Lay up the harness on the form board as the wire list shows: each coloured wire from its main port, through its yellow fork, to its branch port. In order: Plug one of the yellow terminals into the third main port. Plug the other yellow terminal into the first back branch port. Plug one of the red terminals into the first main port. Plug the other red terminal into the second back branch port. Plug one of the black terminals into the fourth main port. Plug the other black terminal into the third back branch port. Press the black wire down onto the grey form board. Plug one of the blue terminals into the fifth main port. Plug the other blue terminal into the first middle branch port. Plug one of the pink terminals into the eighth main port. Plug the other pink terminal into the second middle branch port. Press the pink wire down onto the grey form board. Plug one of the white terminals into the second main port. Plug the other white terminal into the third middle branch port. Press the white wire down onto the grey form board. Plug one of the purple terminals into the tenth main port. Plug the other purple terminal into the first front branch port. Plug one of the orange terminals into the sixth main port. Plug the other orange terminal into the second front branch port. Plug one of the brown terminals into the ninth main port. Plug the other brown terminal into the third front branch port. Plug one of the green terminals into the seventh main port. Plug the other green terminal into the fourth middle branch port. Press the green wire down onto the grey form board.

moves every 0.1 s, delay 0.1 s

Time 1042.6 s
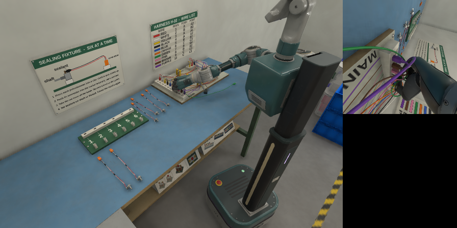C541 R507689538445546569424507435000t518536607i519555608m507545562r490543556l478541551e626643547

R500497499501500500500
R499497499
R498498499
hold
R499501499
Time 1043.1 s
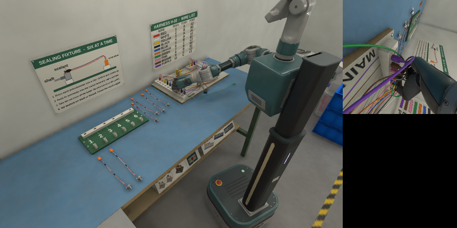C541 R507689538445546570424507435000t518536607i519555608m507545562r490543556l478541551e625642547

R500502499
R500503499
R500502499
hold
hold
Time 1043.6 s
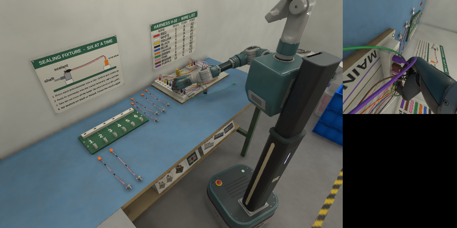C541 R507690538445546570424507435000t518536607i519555608m507545562r490543556l478541551e625643547

hold
hold
hold
R499500499
hold
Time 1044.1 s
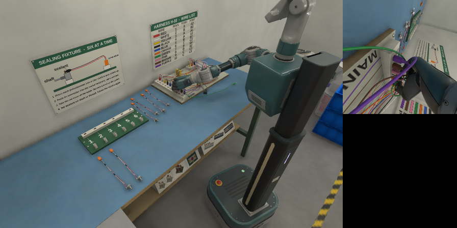C541 R507690538445546570424507435000t518536607i519555608m507545562r490543556l478541551e625643547

hold
hold
R499501499
R499502499
hold
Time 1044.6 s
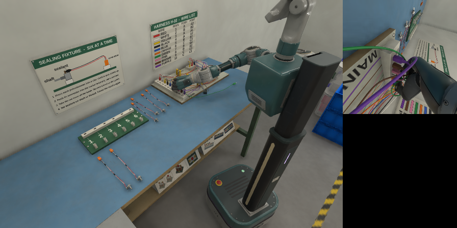C541 R507690538445546570424508435000t518536607i519555608m507545562r490543556l478541551e625643547

hold
hold
R500501498499501500500
R501502498
R501503498
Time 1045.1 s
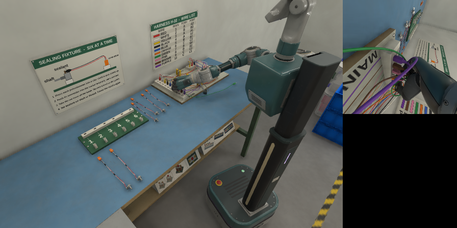C541 R507690538445546570424507436000t518536607i519555608m507545562r490543556l478541551e625644547

R500504499
hold
hold
hold
R500505498
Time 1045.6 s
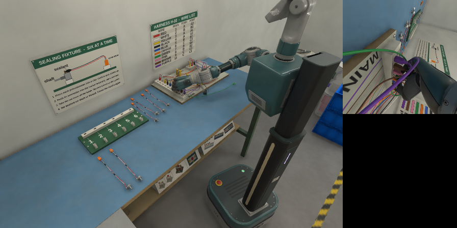C541 R507691538445546570424507436000t518536607i519555608m507545562r490543556l478541551e625644547

R500507498500499499500
R500509499
R500510499
R500510499
hold
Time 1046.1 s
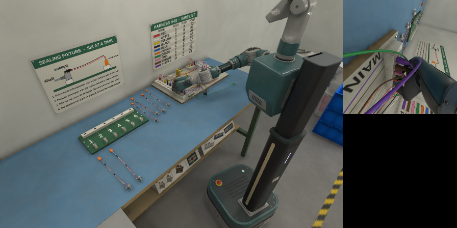C541 R507692538445546569425507435000t516536607i519555608m507545562r490543556l478541551e625645546

hold
R502508499500501499500
R504508499
R504508500
hold
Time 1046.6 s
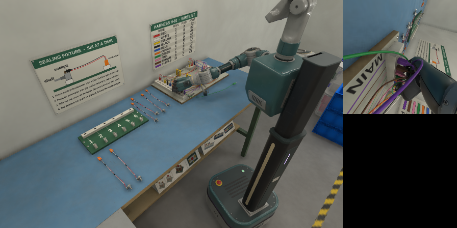C541 R507693538445547569424508435000t516536607i519555608m507545562r490543556l478541551e626645546

R502504500
R501503501
R500503502
R499503502
R498503500
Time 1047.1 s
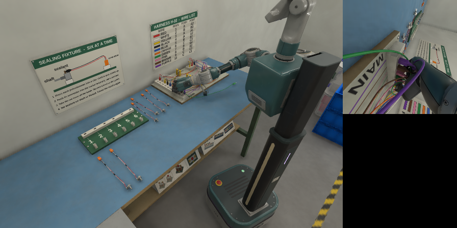C541 R507693538445547569424507435000t516536607i519555608m507545562r490543556l478541551e625645546

R498503499
R499503498
R500503497
R501503497
R502503498
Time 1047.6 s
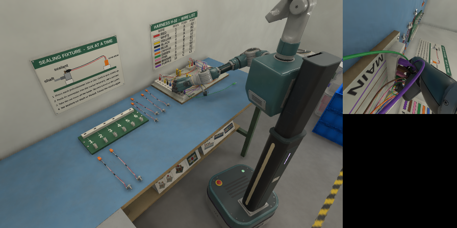C541 R507693537446547570424508435000t516536607i519555608m507545562r490543556l478541551e625646546

R502504499
R501504500
hold
hold
R500502499t504522486i504479485m500500501r500500501
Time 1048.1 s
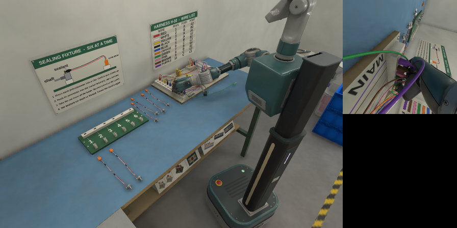C541 R507693537445547570424508435000t516536607i519555608m507545562r490543556l478541551e625646546

R499500499t503512493i502490492m500499505r500499502l500500503
Rt502500498i500503498m500498508r500499505l501498507
R500499498t501495500i499508499m500500507r500498505l500499505
R504494493t500495501i497509500m499500508l500499503
R507488489t500495501m499501508r500500502l500500502
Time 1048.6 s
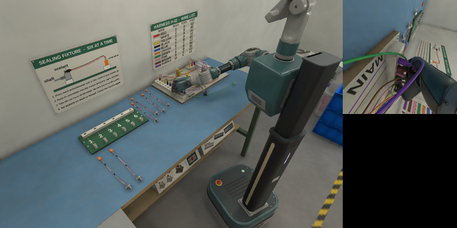C541 R508692537446547570424508435006t518532606i519562607m506544571r490541561l478540557e626645546

R509485487t500498500i499502500m500500505r500500502
R509485488t500500499i500499500m500500501e503491504
R506490492m500500498r500500502l500500501e502493503
Rt499502500r500500502e502496502
hold
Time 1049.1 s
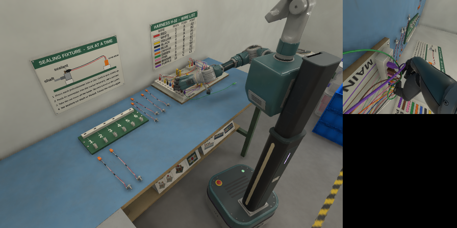C541 R511687533446547570424508435009t518530606i518563608m506544574r490541564l478540559e627642548

Rr500499501l501499501
Rt500501500r500499501
R500491497
R502476496t501500499
R507459497500502501500t501499499i500501500
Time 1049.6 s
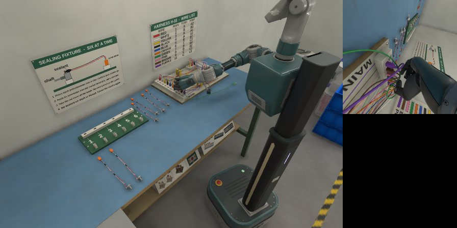C541 R511683532445547570424508435007t517532606i518563608m506544574r490540566l479539560e627639549

R516448500498507501500e509468510
R530454505494513501500t500499500e517475510
R543472512491520502500e527493509
R553492518489525502500e532510506
R555499520488528503500e533516504
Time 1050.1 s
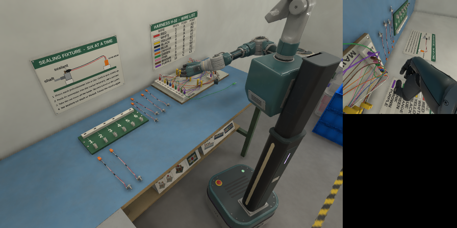C541 R529665536462553576410499456009t518530606i518564608m506544574r490540566l479539560e637632553

R556501520487528503500e533515502
R555502520488528503500e531512501
R555503520488528502500e531511500
R555503520488528502500e531508499
R556502520488528502500e532506498
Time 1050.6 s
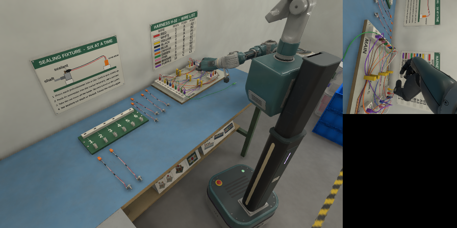C541 R558667546495568573401489503009t518530606i518564608m506544574r490540566l479539560e654638554

R556502520488529502500e533504498
R555503520487529502500e535503497
R555505520487528502500
R555511520488528502500
R555521519488528502500
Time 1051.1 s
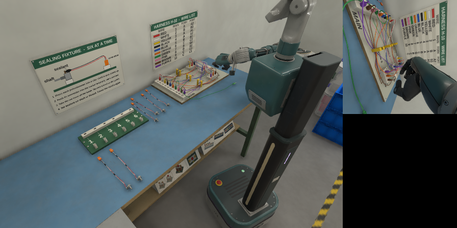C541 R588669555522582552415490551009t518530606i518564608m506544574r490540566l479539560e672640551

R551532518488527502500
R547542516489525502500e539510484
R540545513491521501500e533509484
R532540510493517501500e526507486
R521528506495512501500
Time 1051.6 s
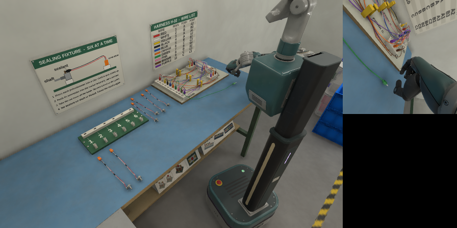C541 R611688561534590526442499581009t518530606i518564608m506544574r490540566l479539560e690645543

R510513502
hold
hold
hold
hold
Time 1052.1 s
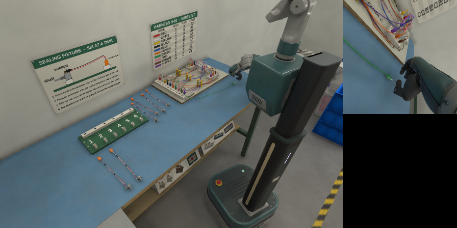C541 R613692562535591522446501584009t518530606i518564608m506544574r490540566l479539560e691645542

hold
R499506499504500494500
R498513499508499488500
R497517498510499485500
R497516498510499485500
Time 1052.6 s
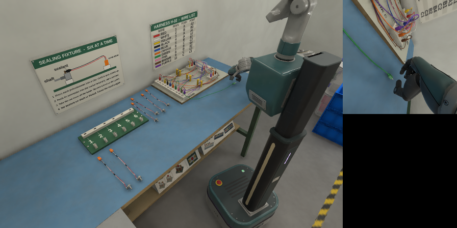C541 R613696562546584530445501584009t518530606i518564608m506544574r490540566l479539560e685649544

R498517498510499485500
R499518498509499487500
R499517498505500492500
R500514499502500496500
R500508499
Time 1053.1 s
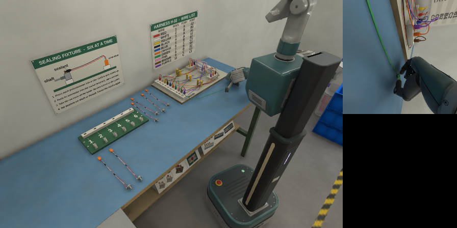C541 R613704562560570538445502583009t518530606i518564608m506544574r490540566l479539560e676655544

R500503499
hold
Rt500499501i500500501
hold
Rt500501501i500499501
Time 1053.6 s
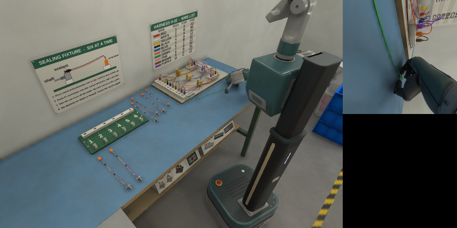C541 R614704562560570539444501583009t517530606i518564607m506544574r490540566l479539560e676655544

Rt500504501i500495501
R500501499
Rt501504500i501495500
Ri501494500
hold
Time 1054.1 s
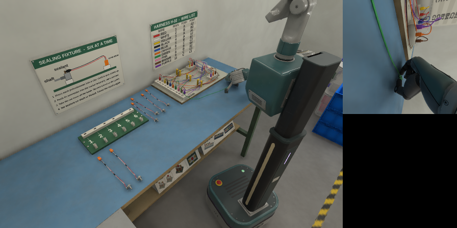C541 R613704563560570539444501583003t517534607i518561609m506543574r490540566l479539560e676655544

Rt500499499i500497499
Rt501508494i502489493m500500498r500500498l500501498
Rt502517489i504482488m500500497r500500497l500500497
Rt503521487i505480486m500500497
Rt503519488i504482488m500500497r500500497l501500497
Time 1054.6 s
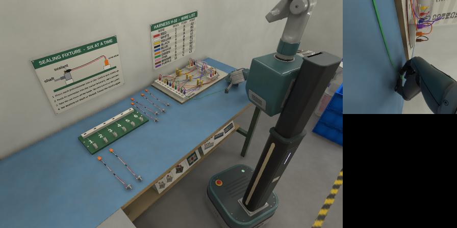C541 R614704562560570539444502583000t518537604i519557606m506543571r490540563l479539557e676655544

Rt502518490i504482489m500500497r500500497
Rm500500497l501501498
Rm500500497r500500497l500500498
R500500499
Ri504481488m500500497r500501497l500500498
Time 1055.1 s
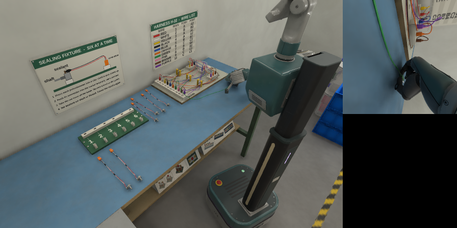C541 R613704562560570539444502583000t519539604i519557607m506544566r491540559l479539554e676655544

hold
hold
R500488499i504481487m500501498r499501499l500501499e501492504
R499476498500500501500e501487506
R495465497500500502500
R491461493498501504500t501514492i503484489m500501499r500501499l500501499
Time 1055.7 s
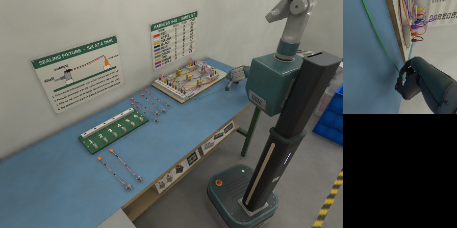C541 R613696562559571539444501583000t519539604i519557607m506545563r490542557l479541552e676651546

R481454488496501507500t500509495i502488492m500501498r500501498l500501498e485474514
R473449484494501511500t499505498i501491495e476454520
R468446481493501512500t500507497i501490494r500501499l500501499e472443521
R468446480493502513500t501510495i500488493m500500501e474449515
R468446479493502513500t502513493i503487492e476455510
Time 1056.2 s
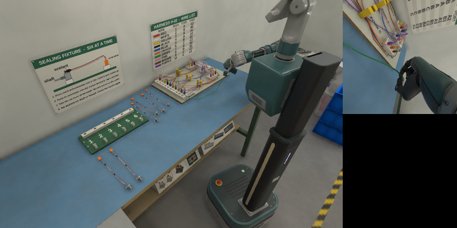C541 R599672555546583531446499584000t517537605i521556607m506545561r490543555l478542550e665631554

R467446480492502514500t502512493e478449506
R467446480492502513500t502508496i499491494
R468447480493502513500e485433497
R468448479492501514500t501507497i502492495e492422490
R469446480492502515500t501508496i502491494l500500501e496429486
